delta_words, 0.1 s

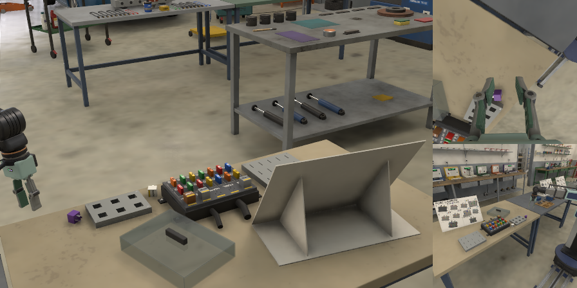R -518 704 1160, 10 99 -6, -85 11 51, 40. Base. Camera 812, -1 42 91, 100 2 0

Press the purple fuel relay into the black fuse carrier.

R right 20 down 7 away 18 tipnear 5 ccw 23 tipright 2 open 3
